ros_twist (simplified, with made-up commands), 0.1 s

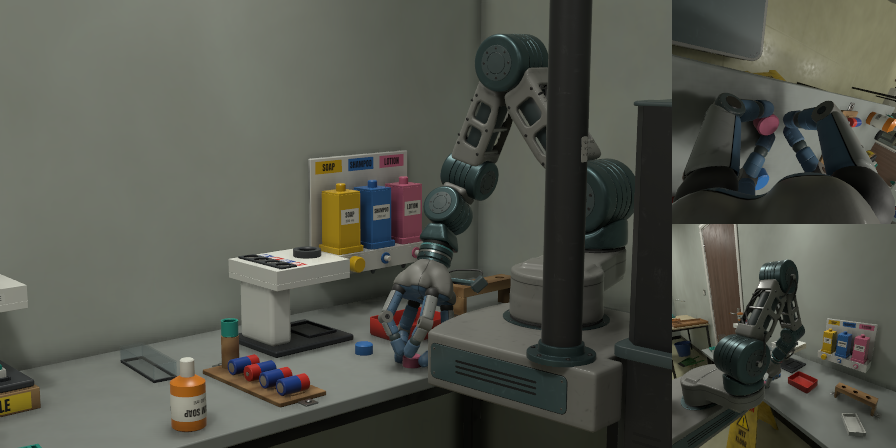R 330 33 30, -12 53 -84, 56 74 38, 24, tips 0 -31 157, 12 0 153, 0 12 153, -32 0 157. Base. Camera -803 1274 528, 71 -68 -16, -69 -72 -1

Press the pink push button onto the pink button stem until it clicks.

twist: {linear: {x: 0.001, y: 0.003, z: 0.088}, angular: {x: 0.00, y: 0.00, z: 0.04}}
gripper: {position: 0.006}
thumb: {thumb_x: 0.000, thumb_y: 0.025, thumb_z: -0.010}
index: {index_x: -0.034, index_y: 0.000, index_z: -0.021}
middle: {middle_x: 0.000, middle_y: -0.034, middle_z: -0.021}
ring: {ring_x: 0.041, ring_y: 0.000, ring_z: -0.025}
cmd_vel: {linear: {x: 0.000, y: 0.000}, angular: {z: 0.00}}
